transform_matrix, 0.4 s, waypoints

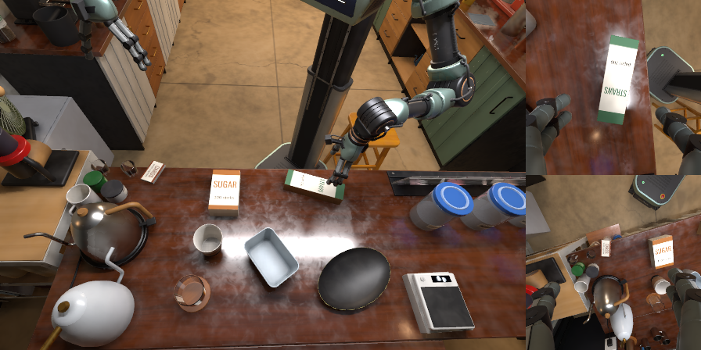R 700 -191 456, 5 8 -100, -53 85 4, 126, tips 0 -75 146, 12 74 147, -12 74 147. L 365 326 187, 8 -13 -99, -82 -57 1, 103, tips 0 61 145, 12 -60 146, -12 -60 146. Camera 882 449 847, -42 -33 -84, -69 72 6
right matrix: -0.849 -0.526 0.051 0.700 -0.521 0.850 0.076 -0.191 -0.083 0.038 -0.996 0.456; gripper: 0.126; thumb: 0.000 -0.075 0.146; index: 0.012 0.074 0.147; middle: -0.012 0.074 0.147
left matrix: 0.564 -0.822 0.079 0.365 -0.811 -0.569 -0.133 0.326 0.154 0.011 -0.988 0.187; gripper: 0.103; thumb: 0.000 0.061 0.145; index: 0.012 -0.060 0.146; middle: -0.012 -0.060 0.146

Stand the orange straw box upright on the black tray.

right matrix: -0.820 -0.569 0.056 0.709 -0.564 0.821 0.084 -0.207 -0.094 0.037 -0.995 0.478
left matrix: 0.452 -0.888 0.083 0.360 -0.875 -0.459 -0.156 0.322 0.177 -0.002 -0.984 0.179; gripper: 0.104
